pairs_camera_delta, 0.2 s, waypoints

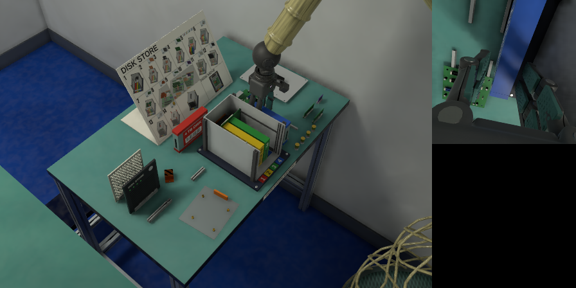R 152 -122 1517, 0 64 77, -65 59 -49, 50. Base. Camera 1187, 0 -64 -77

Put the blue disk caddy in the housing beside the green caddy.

position x=+0 y=+11 z=+12 rotation rx=+0.1 ry=-0.1 rz=+0.1
